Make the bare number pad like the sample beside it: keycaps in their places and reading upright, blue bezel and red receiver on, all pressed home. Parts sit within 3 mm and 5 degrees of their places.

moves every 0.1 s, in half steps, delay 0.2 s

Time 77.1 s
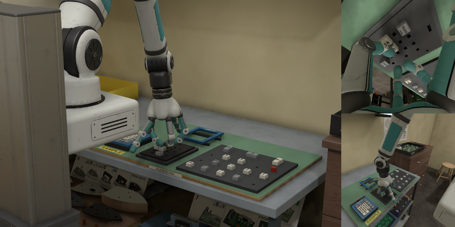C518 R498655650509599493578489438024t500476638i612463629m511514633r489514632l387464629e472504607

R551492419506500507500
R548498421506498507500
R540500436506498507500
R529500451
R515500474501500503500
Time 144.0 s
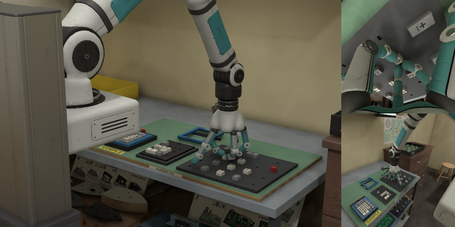C518 R541660638500600500579500438015t500485633i609464632m509513633r491513633l390464632e498514598

Ri494502505l505502504
Ri494502504l506502504
Ri494502504l506502504
Rl503501502
R500498500i495502503l504501502
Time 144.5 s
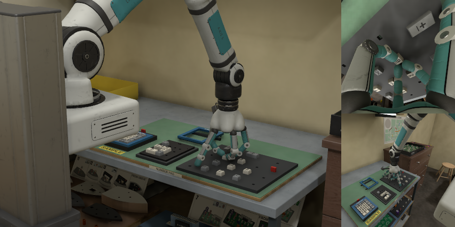C518 R541660638500600500579500438015t500485633i600467639m509513633r491513633l400468640e498514598

R500496500
R499492497
R499488497t500506495i496501502l504501502
R501484498i496501502l504502502
R496482500
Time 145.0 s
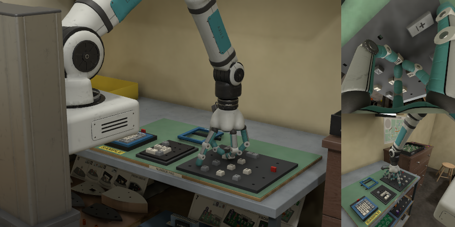C518 R541659638500600500579500438015t500485633i595469643m509513633r491513633l405469642e498513598

R473476508i497501501l504501502
R444470520
R413472533i498501501l503501501
R391480543
R380492547
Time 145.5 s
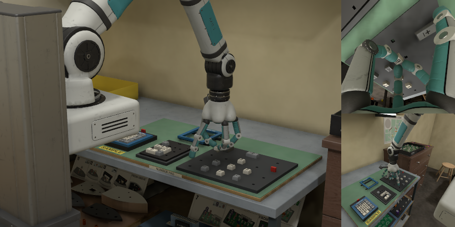C518 R533653642501600500579500438015t500485633i590471645m509513633r491513633l410470645e493509598

R384502545
R405508536
R433510526
R465508511501502503500
R488506502
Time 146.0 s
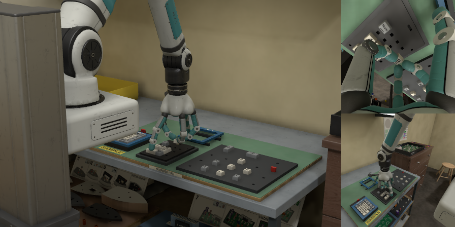C518 R504653654501600500579499438015t500485633i590471645m509513633r491513633l411471645e477504605

hold
hold
hold
R501502498t500508494m495494495r505494495l499500500
R501506498500498500500m495493494
